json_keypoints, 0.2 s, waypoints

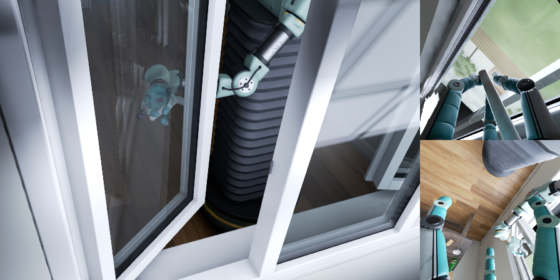R 383 27 1290, 0 0 -100, 0 100 0, 142, tips 0 -82 147, 71 41 147, -71 41 147. L 613 429 1078, 25 96 12, -27 19 -94, 13, tips 0 15 146, 11 -8 145, -13 -8 145. Camera 858 1280 1722, -33 -70 -63, -93 36 8
{"right": {"points": [382.8, 27.6, 1410.1, 382.5, -53.6, 1290.2, 382.6, 108.5, 1290.0], "thumb": [0.0, -81.8, 146.7], "index": [70.7, 40.8, 146.7], "middle": [-70.7, 40.8, 146.7]}, "left": {"points": [584.0, 313.4, 1062.8, 608.9, 432.0, 1062.0, 617.9, 425.6, 1093.5], "thumb": [0.0, 14.9, 145.6], "index": [11.3, -8.5, 144.9], "middle": [-13.0, -7.7, 145.3]}}

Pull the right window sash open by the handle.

{"right": {"points": [382.8, 27.8, 1410.2, 382.4, -53.5, 1290.4, 382.6, 108.6, 1290.0]}, "left": {"points": [584.5, 312.3, 1062.4, 605.4, 433.9, 1046.0, 623.6, 421.2, 1108.3], "thumb": [0.0, 30.9, 146.6], "index": [30.2, -17.5, 146.9], "middle": [-26.8, -15.1, 146.2]}}
